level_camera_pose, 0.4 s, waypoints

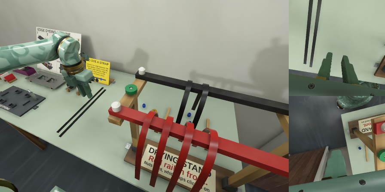R 368 178 31, 1 100 1, -92 1 38, 0. L -252 378 410, 4 100 -2, 93 -4 -37, 22. Base. Head 22 43. Camera 1339, 0 69 73, 100 0 0
R592544258501600501408501538000 L437595353504600498593496463022 B500500500 E500500

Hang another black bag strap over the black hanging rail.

L420621365501600500592500462022
